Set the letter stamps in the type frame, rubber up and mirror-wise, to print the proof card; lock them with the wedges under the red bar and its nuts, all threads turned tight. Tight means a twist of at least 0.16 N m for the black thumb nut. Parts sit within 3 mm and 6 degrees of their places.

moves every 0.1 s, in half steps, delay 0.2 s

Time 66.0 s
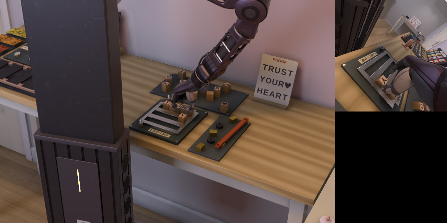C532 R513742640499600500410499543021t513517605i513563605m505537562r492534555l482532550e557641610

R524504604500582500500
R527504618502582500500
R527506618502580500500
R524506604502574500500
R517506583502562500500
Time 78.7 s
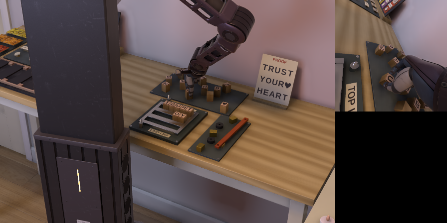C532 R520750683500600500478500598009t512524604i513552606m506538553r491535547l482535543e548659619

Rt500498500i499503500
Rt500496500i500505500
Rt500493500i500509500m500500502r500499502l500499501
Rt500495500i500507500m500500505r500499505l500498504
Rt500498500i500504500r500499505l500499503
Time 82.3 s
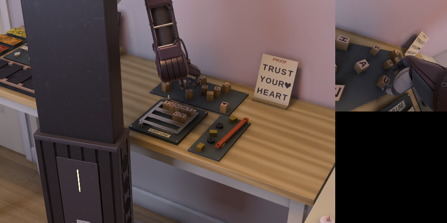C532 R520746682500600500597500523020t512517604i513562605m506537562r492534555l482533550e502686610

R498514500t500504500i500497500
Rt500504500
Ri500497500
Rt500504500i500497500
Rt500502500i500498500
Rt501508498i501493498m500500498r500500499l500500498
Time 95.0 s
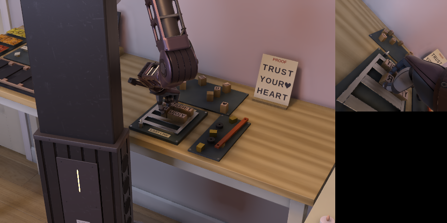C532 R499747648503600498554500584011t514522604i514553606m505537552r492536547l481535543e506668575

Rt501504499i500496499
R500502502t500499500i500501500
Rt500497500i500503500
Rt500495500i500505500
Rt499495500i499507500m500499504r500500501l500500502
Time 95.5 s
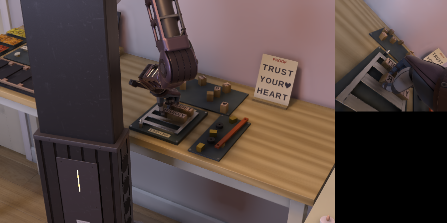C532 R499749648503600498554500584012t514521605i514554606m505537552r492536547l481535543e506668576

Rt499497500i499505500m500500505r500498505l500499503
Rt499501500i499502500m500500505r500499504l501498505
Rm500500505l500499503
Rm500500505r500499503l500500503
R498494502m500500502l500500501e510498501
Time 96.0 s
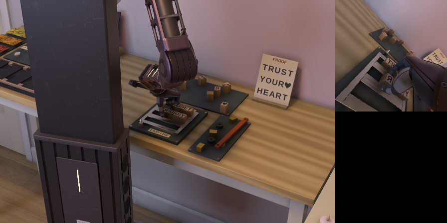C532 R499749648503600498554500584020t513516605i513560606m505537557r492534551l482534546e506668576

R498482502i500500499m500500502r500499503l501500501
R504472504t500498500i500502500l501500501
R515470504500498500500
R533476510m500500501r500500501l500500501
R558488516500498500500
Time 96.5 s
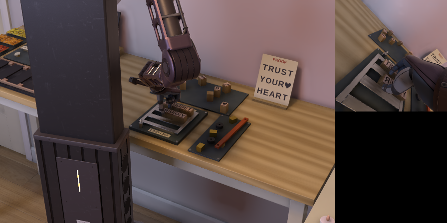C532 R499745648503600498554500584018t513518605i513561605m505537561r492533554l482533549e508667575

R585498523500496502500
R608502526500496502500e588472530
R618500529500496502500e589466536
R622500528e583462541
R614502527502496500500
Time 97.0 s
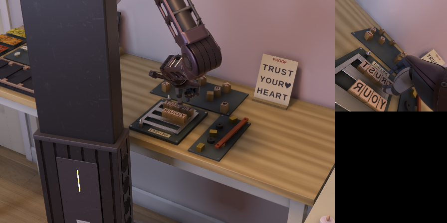C532 R518742652501600499552500586021t513516605i513562606m505537562r492533555l482533550e524662579

R599508525502496500500
R572510518
R546508511500498500500
R525504507
R508502503
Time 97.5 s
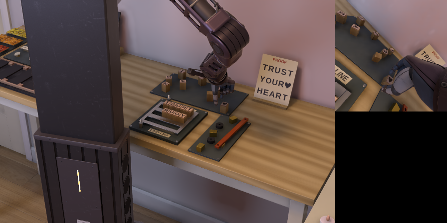C532 R546744658500600500549500587021t513516605i513562606m505537562r492533555l482533550e540655588

hold
hold
hold
hold
hold
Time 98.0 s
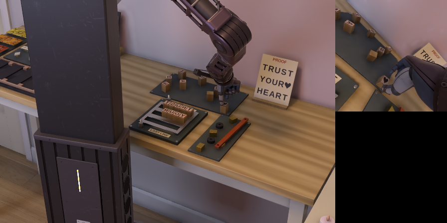C532 R549745659500600500548500588021t513516605i513562606m505537562r492533555l482533550e541654590

R498500500
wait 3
R498512500
R496522500t500506500i500494500
R496524500
R498520500i500493500
R498512502t500505500i500493500
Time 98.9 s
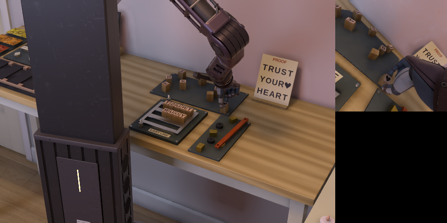C532 R549748659500600500548500588017t513519605i513560606m505537562r492533555l482533550e539656590

Rt500504500i500493500
Rt500502499i500496498
Rt500508498i501491497m500500499r500501499l500500499
R500498500t501514496i502486495m500500497r500500497l501500498
R498488500t501516495i502486495
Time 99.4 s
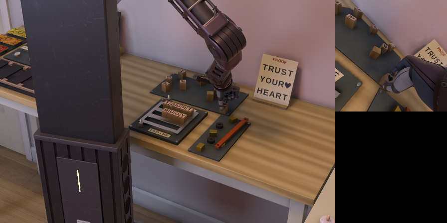C532 R549750659500600500548500588012t513521605i513554606m505537562r492533555l482533550e538659591

R492474501t501517495i502485495m500500497r500500498l501500498
R476456499m500500497r500500498l500500498
R457446497500502500500t501515496r500500498e514466480
R429454492m500500497r500500498l500500498
R406472488500502500500
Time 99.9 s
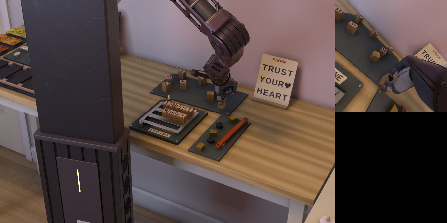C532 R545743658500600500549500587010t512523604i513553605m505537558r492534552l482533547e540655589

R386486487500502500500t502516495m500500498r500500498l500501498
R376496486500504500500m500500498r500500498
R371500484e418544471
R373500484500502500500e417540475
R390500488500502502500t501515496m500501498r500501499l500501499
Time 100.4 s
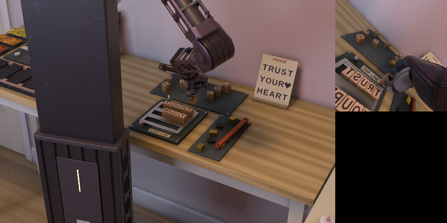C532 R518738655501600500551500586010t513523604i513554605m506537555r492533549l482534544e529659580

R409504492
R437514493
R461526496
R482530500r500501499
R494526501498502500500
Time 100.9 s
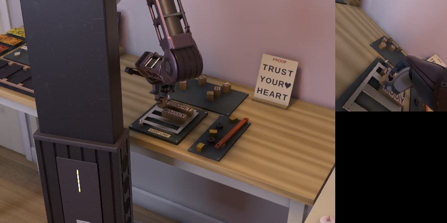C532 R494740651500600500552500585011t513523604i513553605m506538553r492534548l482535543e509667575

R498514502
R500504502500500500500
hold
hold
R498500502
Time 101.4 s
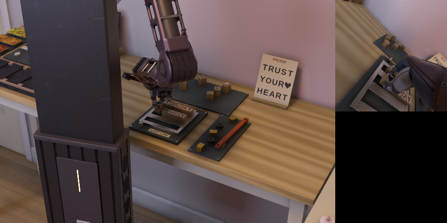C532 R493744651500600500552500585011t513523604i513553605m506538553r492535547l482535543e506669576

hold
R498504502
R500508502
R500510504498500498500
R500510504
R500512502
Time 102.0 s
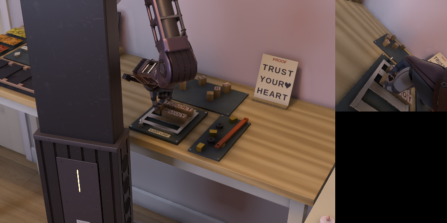C532 R493745651500600500552500585011t513523604i513553605m506538553r492535547l482535543e506669576

R500510500
R500508500
R502508500
R502506502
R502504502t501512497i502489497r500501500
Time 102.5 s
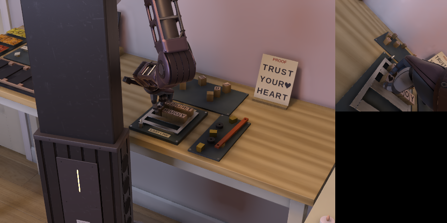C532 R493748651501600499552500585011t513523604i513553605m506538553r492535547l482535543e505670577

Rt500504499i500496499
R500502502t500499500i500501500r500499500
R498502502t500497500i500503500r500499500
Rt500495500i500505500
hold
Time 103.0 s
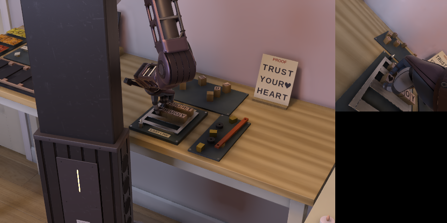C532 R494749651501600499552500585013t513521604i512555606m506538553r492535547l482535543e505670578

Rt500498500i500504500m500499502r500500502l500500501
R498498502m500500505r499501504l500500503
R498488502m500500506r500499504l500499503
R500478502t500499500i500502500m500500505l501498505e514492496
R501472508506494495500m500500504r500500502l501498503e517488494
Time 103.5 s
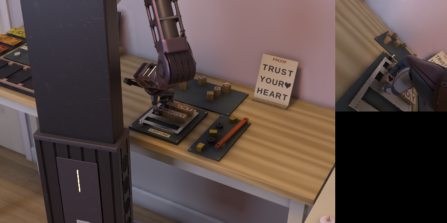C532 R494748651501600499552500585019t512517604i513560606m506537556r492535550l482535545e505670578

R502472518513484492500m500499504r500500502
R510482537517468492500l500500502
R517492558517450494500r500500502
R526500584516434496500
R530502603514424498500r500500502
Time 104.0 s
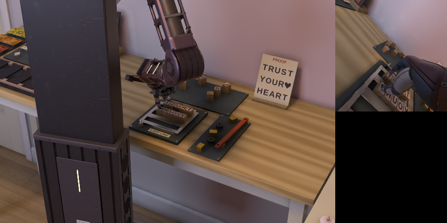C532 R496742656505599509537490592020t512517604i513562606m506536562r492534553l482533549e510668577

R533502615510420501500
R535500615506422503500
R534498603502432502500
R530498585500444500500
R525498578498450500500
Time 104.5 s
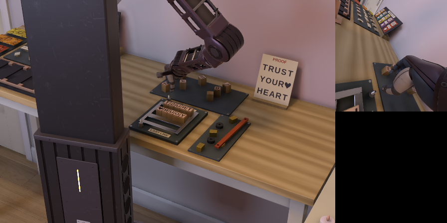C532 R503743684494598519471480593020t512517604i513562606m506536562r492534555l482533550e538666605

R525500580496456498500
R528502585494460497500
R528504587491464493500
R526504584487476489500
R518506574487486487500
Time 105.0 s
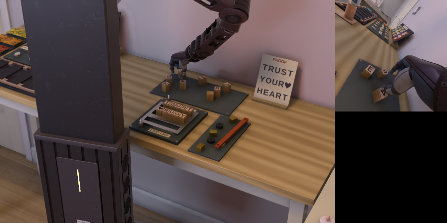C532 R510743705489599513434483574020t512517604i513562606m506536562r492534555l482533550e549654642

R510506551486494485500
R505504530486500485500
R502500514493502489500
hold
hold
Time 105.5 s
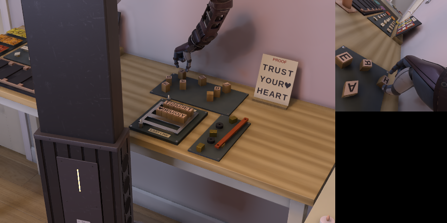C532 R515745720499600500427499569020t512517604i513562606m506536562r492534555l482533550e541648667

hold
hold
hold
R498498496
hold
hold
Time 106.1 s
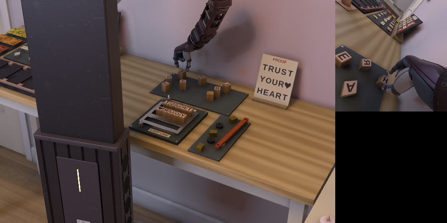C532 R515745720500600500427500569020t512517604i513562606m506536562r492534555l482533550e541647669

hold
R496512498500498500500
R498522498t500505500i500494500
R498524498
R498520498i500494500
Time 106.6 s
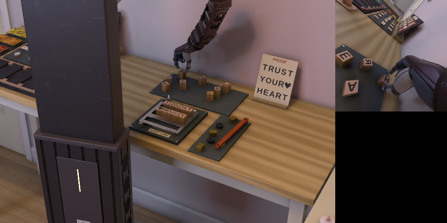C532 R515747719500600500427500568020t512517604i513562606m506536562r492534555l482533550e541648668

R498512498t500504500i500494500
Rt500504500i500494500
Rt500499500i500497500
Rt500505499i501493498
Rt501512497i502488496m500500498r500500497l500500498
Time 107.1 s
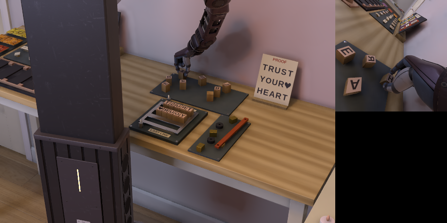C532 R515750719500600500427500568012t512522605i512555606m506536562r492534555l482533550e538652668

Rt502517495i503486494m500500497
R498498500i502487495l501500498
R498498502t502517495i502486495m500500497r500500498l501500498
Rm500500497r500500498
Rr500500498l500500498
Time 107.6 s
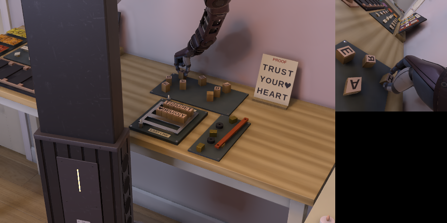C532 R515750719500600500427500568010t513523604i513554605m506537559r492534553l482533548e538652668

hold
Ri502485495m500500497r500500498l500500498
R498492498
R498480496500502500500
R498464482500508500500m500501498r499501498l500501498
R496448462500518500500
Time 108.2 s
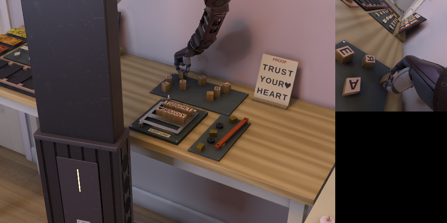C532 R515750720500600500427500568010t513523604i513554605m506537555r492534550l482533545e538651668

R491448435500532500500
R485464405500544500500
R483482383498552500500e547510382
R483492371498554500500r500501499l500501499e532524370
R483498369500554500500e516526375
